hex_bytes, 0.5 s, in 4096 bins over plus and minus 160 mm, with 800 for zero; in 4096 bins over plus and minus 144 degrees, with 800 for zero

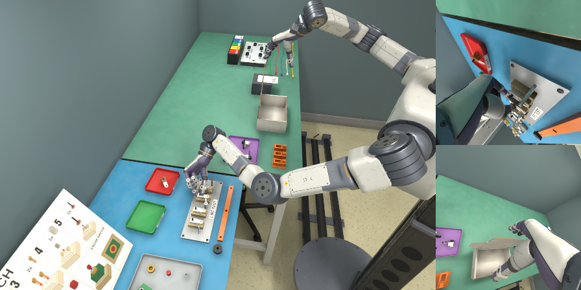R 247 512 1074, 0 100 0, -76 0 66, 96, tips 15 -12 123, 21 106 124, 4 106 125, -13 107 122, -28 104 102. L -67 845 662, 13 44 -89, 85 -51 -12, 1, tips 16 -35 125, 16 -59 126, 7 -44 67, -10 -42 59, -22 -41 53. Camera 886, 0 67 74, 100 0 0

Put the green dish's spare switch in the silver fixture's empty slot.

8018008008008008000008008008008008008008008008008008008008008008007E58147EF800800800E037EF8CD8187EC75380D80180080D8008008007FD80080D
